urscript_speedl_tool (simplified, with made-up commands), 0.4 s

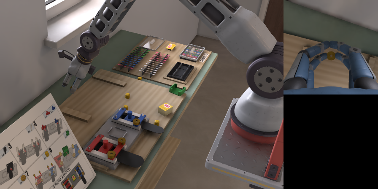R -224 813 1243, -40 89 21, 15 -16 98, 0, tips 19 -8 143, 18 4 142, -18 18 146, -18 -16 146. Camera 899, 4 56 83, 100 -6 0

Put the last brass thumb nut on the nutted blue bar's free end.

speedl(in_tool([-0.098, -0.034, -0.091, 0.27, -0.38, -1.15]), a=5)
rq_move(232)
set_thumb([0.000, -0.026, 0.010])
set_index([0.000, 0.039, 0.016])
set_middle([0.000, 0.038, 0.016])
set_ring([0.000, -0.038, 0.017])
